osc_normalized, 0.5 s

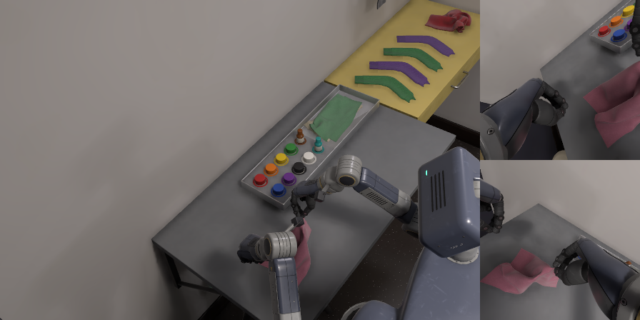R 504 -118 956, -2 23 -97, 99 10 0, 0, tips 15 44 123, 23 54 125, 5 54 124, -10 43 56, -22 42 51. L 511 75 936, -1 -5 -100, -100 4 1, 0, tips 14 -44 123, 24 -50 125, 6 -52 125, -10 -42 61, -21 -40 55. Base. Camera -89 630 2207, 52 -46 -72, -74 -66 -11

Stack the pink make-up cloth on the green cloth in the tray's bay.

[0.036, -0.019, -0.105, 0.216, 0.020, 0.022, 1.00, 0.000, 0.000, 0.000, 0.000, 0.000, 0.000, 0.000, 0.000, 0.000, 0.000, 0.000, 0.000, 0.000, 0.000, 0.000, 0.160, -0.128, -0.354, 0.000, -0.003, -0.016, 1.00, 0.000, 0.000, 0.000, 0.000, 0.000, 0.000, 0.000, 0.000, 0.000, 0.000, 0.000, 0.000, 0.000, 0.000, 0.000, 0.000, 0.000, 0.000]
